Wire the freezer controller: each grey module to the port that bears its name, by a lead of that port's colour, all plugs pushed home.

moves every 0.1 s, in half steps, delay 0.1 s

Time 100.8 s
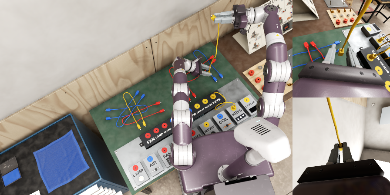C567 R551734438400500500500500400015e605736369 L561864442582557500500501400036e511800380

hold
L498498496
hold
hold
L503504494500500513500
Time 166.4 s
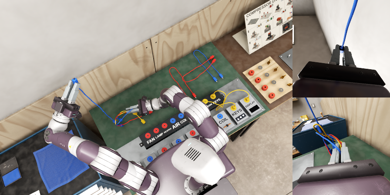C567 R430862379403518486486500599007e503788368 L407713357545457579413500550015e441723282

hold
hold
hold
hold
hold
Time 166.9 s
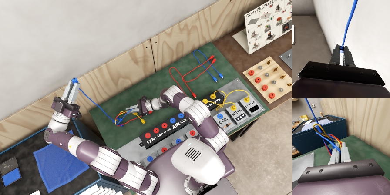C567 R430862379403518486486500599007e503788368 L407713357545457579413500550015e441723282

hold
R504504500 L504494500
R504510500501500497500 L506492503
R505516502502500495500 L507490505
R508520502501500493500 L508488507
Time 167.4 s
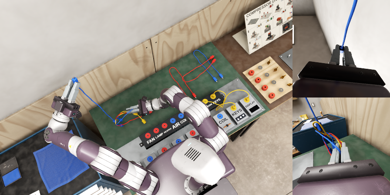C567 R430864379403519486486500599007e503788369 L407713358545457579413500550015e441723282

R509522504501500493500 L507486508
R509522504501500493500 L507486508
R509524504502500492500 L507486508
R508524502501500490500 L508486507
R508524502501500490500 L508486507
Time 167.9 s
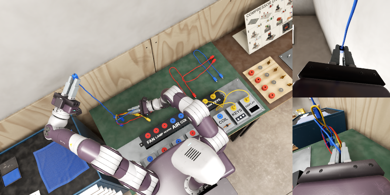C567 R432871380405526486486500599007e503791370 L408710360545457579413500550015e442722282

R508524502501500493500 L508486507
R509524504501502493500 L508486507
R507522505501502493500 L507488508
R505516502502500495500 L506490506
R504510500
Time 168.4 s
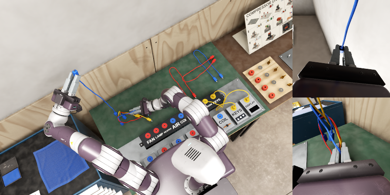C567 R433877381407533487486500599007e504793370 L409707363545457579413500550015e442722283

R504502500501500497500 L504496500
hold
hold
hold
hold
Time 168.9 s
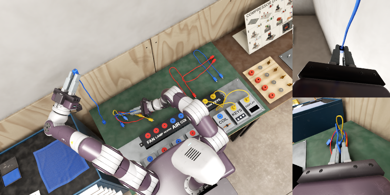C567 R433878382407535487486500599007e504793370 L410706363545457579413500550015e442722283

hold
hold
hold
hold
hold
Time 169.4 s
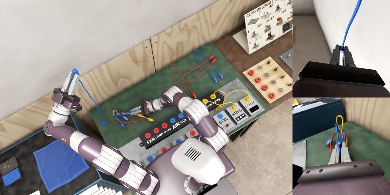C567 R433878382407535487486500599007e504793370 L410706363545457579413500550015e442722283

hold
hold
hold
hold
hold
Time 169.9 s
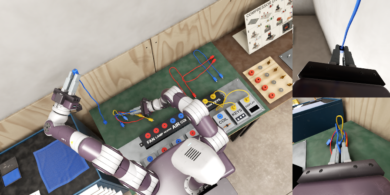C567 R433878382407535487486500599007e504793370 L410706363545457579413500550015e442722283

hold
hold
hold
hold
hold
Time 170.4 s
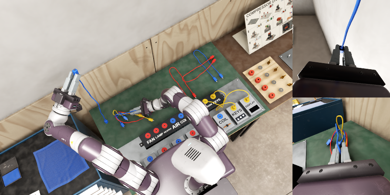C567 R433878382407535487486500599007e504793370 L410706363545457579413500550015e442722283

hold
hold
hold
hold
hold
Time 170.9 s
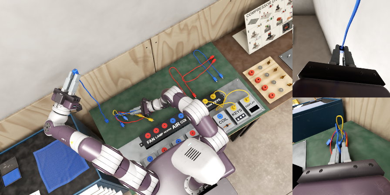C567 R433878382407535487486500599007e504793370 L410706363545457579413500550015e442722283

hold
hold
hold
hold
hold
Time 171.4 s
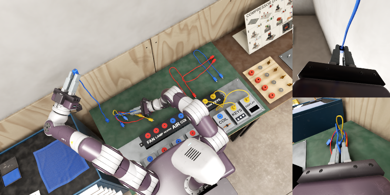C567 R433878382407535487486500599007e504793370 L410706363545457579413500550015e442722283

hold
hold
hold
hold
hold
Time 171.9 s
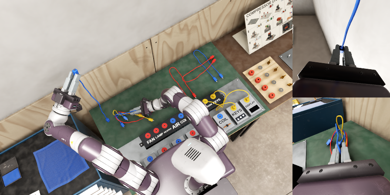C567 R433878382407535487486500599007e504793370 L410706363545457579413500550015e442722283

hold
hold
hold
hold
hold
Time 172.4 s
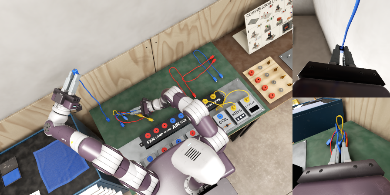C567 R433878382407535487486500599007e504793370 L410706363545457579413500550015e442722283

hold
R502506499
R502514499500500500540
R502510499500500500540
R502502499501500502540
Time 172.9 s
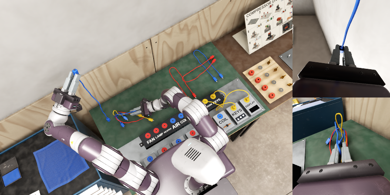C567 R433880382407535487486500599040e503795371 L410706363545457579413500550015e442722283

hold
hold
hold
R502494499
R504478500498498501500
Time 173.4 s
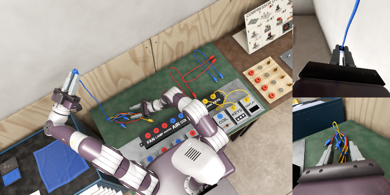C567 R433880382407534487486499599050e503795371 L410706363545457579413500550015e442722283

R508460498499494503510
R511438499498490505500
R512422498499488507540
R512414498499488507534
R507414492499488507500 L504500498
